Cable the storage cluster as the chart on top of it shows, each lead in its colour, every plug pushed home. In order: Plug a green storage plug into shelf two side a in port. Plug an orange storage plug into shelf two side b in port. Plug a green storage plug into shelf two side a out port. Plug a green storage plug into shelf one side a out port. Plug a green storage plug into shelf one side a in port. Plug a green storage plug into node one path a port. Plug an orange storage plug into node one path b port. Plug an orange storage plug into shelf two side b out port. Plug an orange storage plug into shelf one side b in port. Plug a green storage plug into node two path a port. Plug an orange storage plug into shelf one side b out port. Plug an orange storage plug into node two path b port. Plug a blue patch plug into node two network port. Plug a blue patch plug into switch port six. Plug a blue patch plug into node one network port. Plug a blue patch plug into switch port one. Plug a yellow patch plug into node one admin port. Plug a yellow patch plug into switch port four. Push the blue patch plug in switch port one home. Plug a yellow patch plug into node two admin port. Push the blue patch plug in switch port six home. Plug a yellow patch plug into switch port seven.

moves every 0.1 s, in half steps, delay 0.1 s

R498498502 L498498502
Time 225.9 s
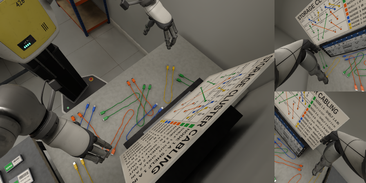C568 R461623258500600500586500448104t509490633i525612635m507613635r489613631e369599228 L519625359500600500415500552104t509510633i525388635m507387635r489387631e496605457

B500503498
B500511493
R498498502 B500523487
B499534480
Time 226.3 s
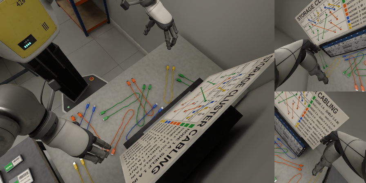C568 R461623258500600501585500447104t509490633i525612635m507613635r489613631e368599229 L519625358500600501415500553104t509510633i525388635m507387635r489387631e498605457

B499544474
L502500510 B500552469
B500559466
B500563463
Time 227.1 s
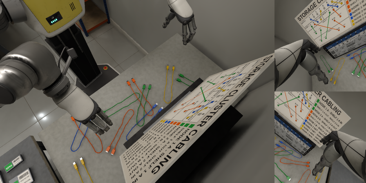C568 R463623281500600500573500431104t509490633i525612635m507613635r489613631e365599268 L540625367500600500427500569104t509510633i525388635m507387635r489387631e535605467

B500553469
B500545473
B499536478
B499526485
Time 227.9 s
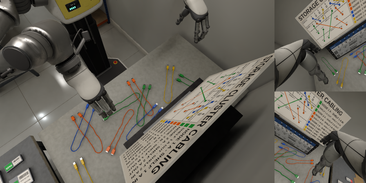C568 R466623293500600500565500424104t509490633i525612635m507613635r489613631e367599293 L552625370500600500436500576104t509510633i525388635m507387635r489387631e562605469

hold
hold
hold
R500504502e504508500 L500504502e500508496
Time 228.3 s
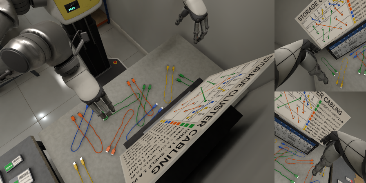C568 R465623292500600500565500424104t509490633i525612635m507613635r489613631e368599293 L552625370500600500436500576104t509510633i525388635m507387635r489387631e561605469

R498518500e504520500 L498516500e500520496
R496532500e502534500 L496530500e500534496
R496542502e502542500 L496542502e500544498
R498546502e502546500 L498548502e500548498
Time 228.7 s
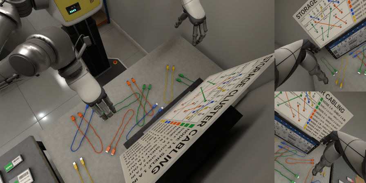C568 R465629292500600500565500424104t509490633i525612635m507613635r489613631e367605293 L552631370500600500436500576104t509510633i525388635m507387635r489387631e561612470

R500546502e504548500 L500548502e500550496
R498544502e504548500 L500544502e500548496
R498544502e504548500 L498544502e500548496
R498542502e504546500 L496542502e500546496
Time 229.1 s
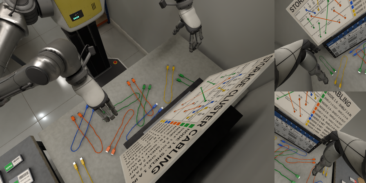C568 R465639292500600500565500424104t509490633i525612635m507613635r489613631e367613293 L552641370500600500436500576104t509510633i525388635m507387635r489387631e561619470

R498538502e504544500 L498538502e500544496
R498536502e504542500 L498536502e500542496
R498534502e504540500 L498534502e500540496
R498532502e504536500 L498532502e500536496
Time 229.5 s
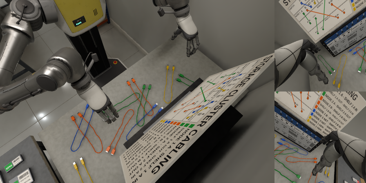C568 R465647292500600500565500424104t509490633i525612635m507613635r489613631e367622293 L552650370500600500436500576104t509510633i525388635m507387635r489387631e561629470

R498532502e504534500 L498532502e500536496
R498534502e504536500 L498532502e500538496
R498530502e504536500 L498530502e500536494
R498520502e506530500 L498520500e502528494
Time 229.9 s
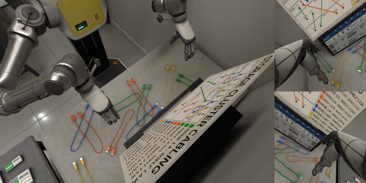C568 R465655292500600500565500424104t509490633i525612635m507613635r489613631e367629293 L552657370500600500436500576104t509510633i525388635m507387635r489387631e561636470

Re506518500 Le502516494
L498500502
hold
L498500502
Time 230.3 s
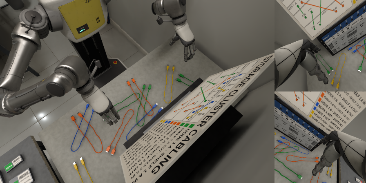C568 R465656292500600500565500424104t509490633i525612635m507613635r489613631e368633293 L552659370500600500436500576104t509510633i525388635m507387635r489387631e561640469

hold
hold
Li498500500m499509500r500503500
Li496500500m499532493r499526500
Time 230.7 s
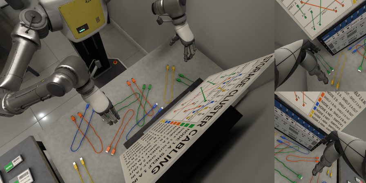C568 R465657292500600500565500424104t509490633i525612635m507613635r489613631e368633293 L552659370500600500436500576104t509510633i525388635m506388635r489387631e561640469

Li493500500m499557471r499558481
Li493500500m500552453r500563454
Lm502532454r501541446
Lr502514462
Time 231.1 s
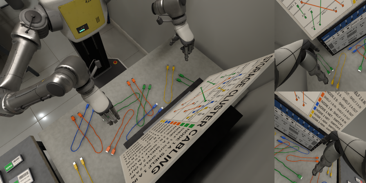C568 R465657292500600500565500424104t509490633i525612635m507613635r489613631e368633293 L552659370500600500436500576076t509510633i517388635m506448599r488451601e561640469

hold
Lm500501497r501501493
Lr500500495
Lm500500499
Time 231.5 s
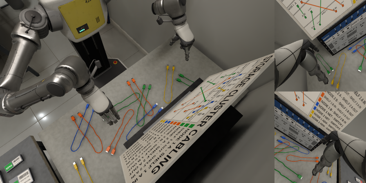C568 R465657292500600500565500424104t509490633i525612635m507613635r489613631e368633293 L552659370500600500436500576073t509510633i516388634m507453581r490457574e561640469

Rm500499500
Ri497500500m499484499r500491501
Ri494500500m498457486r499460495
Ri493500499m499441461r500434467
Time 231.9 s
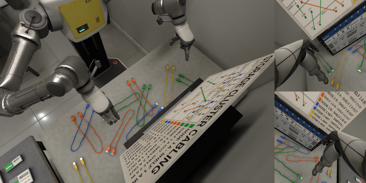C568 R465657292500600500565500424102t509490633i523612635m506603635r489608632e368633293 L552659370500600500436500576073t509510633i516388634m507453581r489457571e561640469

Ri494500499m501453449r500443446
Rm502477460r502471450
Rm501494481r501494473
Rm501499494r501499492
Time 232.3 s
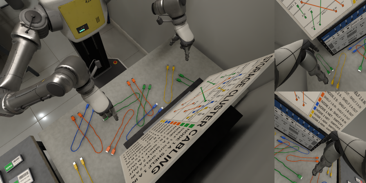C568 R465657292500600500565500424074t509490633i516612634m506547583r489543579e368633293 L552659370500600500436500576073t509510633i516388634m507453581r489457571e561640469

Rm500500498r500500495
hold
hold
hold
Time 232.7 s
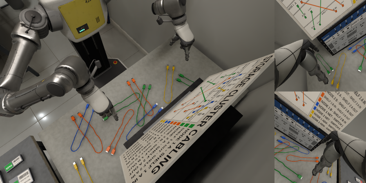C568 R465657292500600500565500424074t509490633i516612634m507547580r489543572e368633293 L552659370500600500436500576073t509510633i516388634m507453581r489457571e561640469

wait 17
R490508508508500500500t501505501i500491502 L494498496500498504500t501495501i500508502
R480520516520500502500t501509501i500488502 L490498490500496510500t501491501i500512502
R464538527534498504500t502511500i500486501 L486498480500492518500t502489501i500514501
R453552539546498505500t502511500i500488500 L480498472500490524500t502489500i500511500
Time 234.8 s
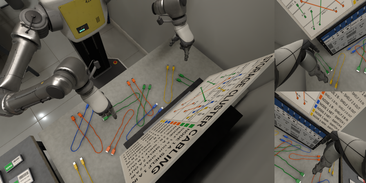C568 R463660295499599510565509424062t510497634i516602636m507547580r489543572e364637294 L550659368495600500434496575062t510503634i516397636m507453581r489457571e561640466

R439562551560498503500t502509500i500490500 L471498464502488530500t502491500i500509500
R427564559572498503500t502510500i500490500 L465498462504486534500t502491500i500509500
R421558561578500499500t502510500i500490500 L460500467507488538500t502490500i500511500
R419546561580502495500t502511500i500489500 L458498471509490538500t502490500i500510500
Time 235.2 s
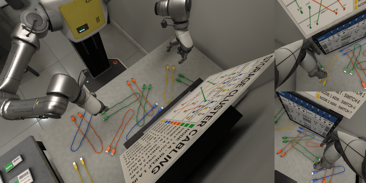C568 R451671306496588547565538434046t511507634i516591636m507547580r489543572e354646297 L544659361474597501430481569046t511493634i516408636m507453581r489457571e561642458

R419530557580506491500t502510500i500489500e415582551 L454496475509496538500t502491500i500510500
R419518549578510487500t501509500i500489500 L452492479507500540500t502491500i500510500
R421508537576516483500t501508500i500494500 L452488481505504540500t501492500i500506500
R422502527574522481500t501507500i500495500 L452486483501508540500t501492500i500506500
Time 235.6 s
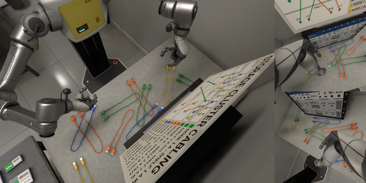C568 R434677320504548588567564462027t513520634i516577636m507547580r489543572e334662307 L533658355447585505437457564028t513482634i516421636m507453580r489457571e560643449

R424496517572528481500t500501500 L454482489499512538500t501492500i500505500
R426492507570532481500t500510498i501485496m500500499r500500498 L460482499497514538500t500491498i501515497m500500499r500500499
R432490497568538483500t500499500i500499500m500500501r500500499 L466482510495518536500t500501500i500502500m499500500r500500501
R438490487566542485500t500503500m500500501 L474484520490522534500t500500501m499500500r500500501
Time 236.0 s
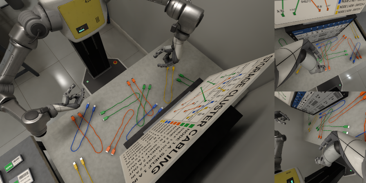C568 R419674323527497596571568483017t514525634i517571635m507547580r489543571e315674326 L522654352426566511457441569014t515472634i517429635m507453580r489457571e558647444

R446490479566544489500t500507499i501496499m500500499 L484486528486526530500t500501501i499494501m500500501r500500501
R452490471566544491500t502526493i504476491m500500497r500501498 L493490536484526526500
R457492461566544491500t500500501i499502500m500500499r500500501 L499496542482526522500
R463494455564546493500t499493502i498511503m500500501 L505500546480526518500
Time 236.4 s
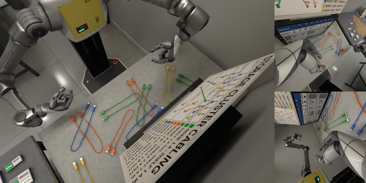C568 R408670317553452570573568492002t516536632i518561633m507547579r489543570e302683348 L518651358416550520485441579015t515472634i517429635m507453581r489457572e557654447

R471496448566544493500e479520574 L509506546478526514500
R477498444568542493500 L513510546476524510500
R483502438568540491500 L515514546474520508500
R487502434570538489500 L515518544474520506500
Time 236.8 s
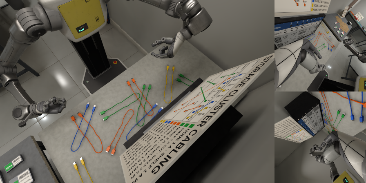C568 R402669304565427521575567500014t515529634i517571636m507547580r489543572e297688365 L519651368415544529506455589014t515471634i516428635m507453581r489457572e556662454

R491506432572534487500 L515522542476518502500
R495508430572532485500 L517526540476516500500
R499512432572530483500 L517528540474516498500
R505516434574526481500 L517532538474514496500
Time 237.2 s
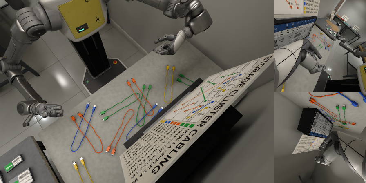C568 R399670284554427460583554514014t515529634i516572636m507547580r489543572e300695373 L523657378418549530520475595014t515471634i516428635m507453581r489457572e553671463

R511518438574522477500 L519536536476512494500
R517520440574522475500 L518538534476512492500
R523526444574518475500 L520542530476510490500
R529528450574516475500 L522546528476508488500
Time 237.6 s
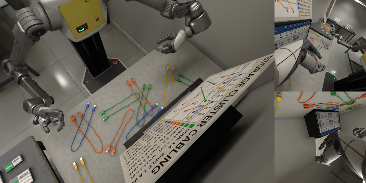C568 R401675270536448423592532522014t515529634i516572636m507547580r489543572e305699372 L527665384423557528528490596014t515471634i516428635m507453581r489457572e551676468

R535530457576514475500 L524546520476504486500
R541532463576512475500e553530455 L528544512474500486500e478536518
R550532469576510477500e559526447 L534544500472494482500
R556532475576508479500e559518437 L540542489472488480500
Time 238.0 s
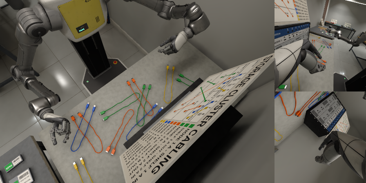C568 R407684259521492403598502521014t515529634i516572636m507547580r489543572e315706365 L533675388429568518530506595014t515471634i516428635m507453581r489457572e547683474

R560530485576506483500e557506429 L546538487474484476500
R562528495578504485500e555494423 L548536487478484474500
R562522503578502489500e549480415 L552532487482484470500
R562518509578500493500e547470411 L556528489484484468500
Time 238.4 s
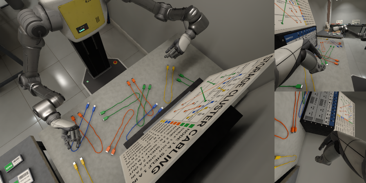C568 R420694255519543412597478510014t515529634i516572636m507547580r489543572e327708351 L543685384441581497523521595014t515471634i516428635m507453581r489457572e543689477

R558510517578498497500e543456407 L558520493488484468500
R552500523578494501500e541448407 L560516495490482466500
R542488525576490501500 L560512499491482464500
R532478528570488501500 L560506501496484466500
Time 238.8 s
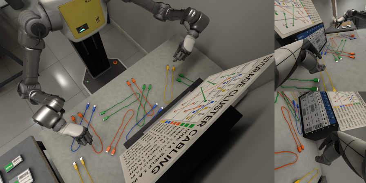C568 R434698261522587456596474496014t515529634i516572636m507547580r489543572e338697327 L559691381466592481516526595014t515471634i516428635m507453581r489457572e541690481

R520470526560486499500 L554500503498486470500
R512470520548486497500 L544498505498490474500
R506476514532490498500 L532496506498492480500
R502484508520494498500 L520496504500494486500
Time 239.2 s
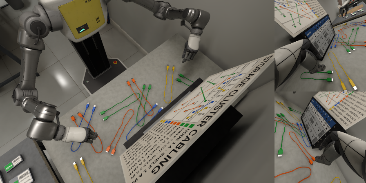C568 R439693267524597497597476495014t515529634i516572636m507547580r489543572e343688318 L571692381487596477513525596014t515471634i516428635m507453581r489457572e542689483

R500490504510496498500 L508498502
hold
hold
hold
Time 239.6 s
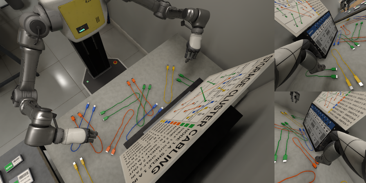C568 R440692268525597504597475496014t515529634i516572636m507547580r489543572e344687317 L573692381492597476512524596014t515471634i516428635m507453581r489457572e542689483

hold
hold
R496498502 L498496502
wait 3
L488506486502494502500
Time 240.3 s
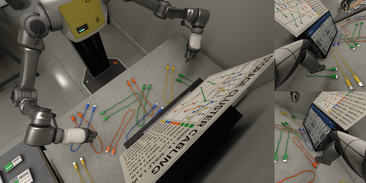C568 R439692268525597504597475496014t515529634i516572636m507547580r489543572e343687317 L573692382492597476512524596014t515471634i516428635m507453581r489457572e542689483

L474518466504484504500
L457530445506474506500
R498498502 L445538425508466508500e473542440
L437544411510460512500e465550420
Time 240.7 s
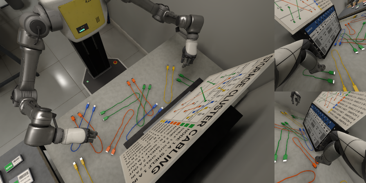C568 R439692269525597503597475496014t515529634i516572636m507547580r489543572e343687317 L567697373491597479497521598014t515471634i516428635m507453581r489457572e540692479

L431550405510456514500e455552407
L431552403508454514500e447550401
L431550403508454514500e439546397
L429552403506454516500
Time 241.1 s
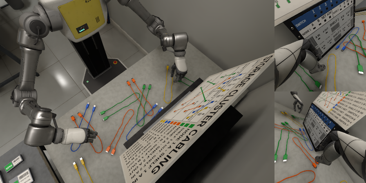C568 R439692268525597503597475496014t515529634i516572636m507547580r489543572e343687317 L553708352486598483464511593014t515471634i516428635m507453581r489457572e531703461

L431552403504454516500
L435548411504456514500
L443542423502462512500
L457532445500472510500e461504451
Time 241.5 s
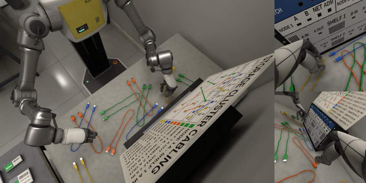C568 R439692268525597503597475496014t515529634i516572636m507547580r489543572e343687317 L538719332480596482435501576014t515471634i516428635m507453581r489457572e515710440

L471520464500480506500e492494474
L488510484e504494490
Le502498496
L500498502498500500500
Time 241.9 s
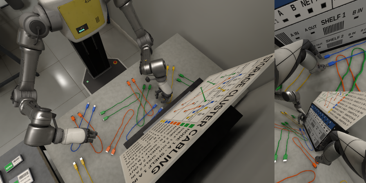C568 R439692268525597504597475496014t515529634i516572636m507547580r489543572e343687317 L533723325479596480426498568014t515471634i516428635m507453581r489457572e511710433

hold
L498500502
L490514492
L480530482500502502500
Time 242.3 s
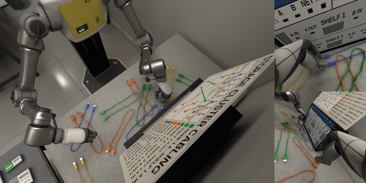C568 R439692268525597504597475495014t515529634i516572636m507547580r489543572e343687317 L532724324479595479426499568014t515471634i516428635m507453581r489457572e510711432

L472542472500504502500e504494492
L470548470500504500500e510490494
L480544482e500498496
L490534494
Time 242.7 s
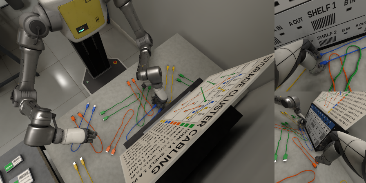C568 R439692268525597504597475495014t515529634i516572636m507547580r489543572e343687317 L527733318478595480428498569014t515471634i516428635m507453581r489457572e510710431

L496518502
L500504502
hold
hold
